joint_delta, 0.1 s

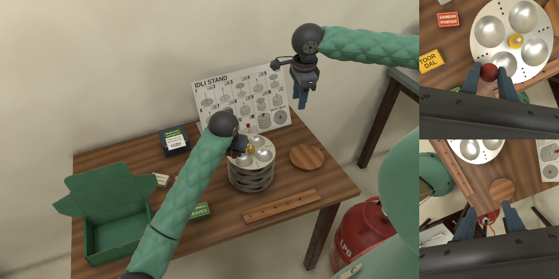R joints 65 69 -60 124 86 -100 -10, 622 -374 370, 0 0 -100, 89 -46 0, 46. L joints 43 12 -55 107 -139 97 13, 687 -156 210, 21 -29 -93, -81 -58 0, 30. Torso joints 849. Base. Camera 100 246 991, 63 -33 -71, -54 -83 -9

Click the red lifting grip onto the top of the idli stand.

R500500500500499501500500 L528457488463519503465470
